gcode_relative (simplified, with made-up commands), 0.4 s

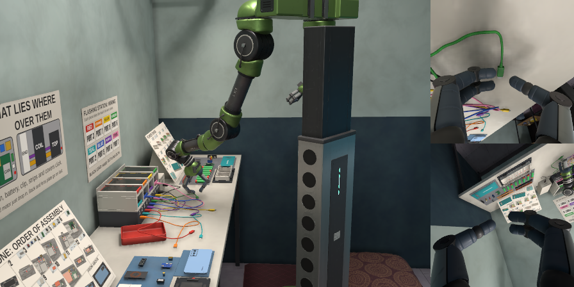R 420 -454 392, 57 46 -68, -40 88 26, 19, tips 0 -19 130, 12 17 131, -12 18 130. L 464 209 26, -22 2 -97, -50 -86 9, 20, tips 0 20 130, 12 -18 131, -12 -18 131. Base. Camera -1059 1514 735, 71 -67 -23, -69 -72 -3

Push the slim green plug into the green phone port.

T1 G91 G1 X0.0 Y0.0 Z0.0 A0.0 B0.0 C0.0 S19.2
T2 G91 G1 X-0.2 Y0.5 Z-16.4 A0.0 B0.0 C0.0 S20.4
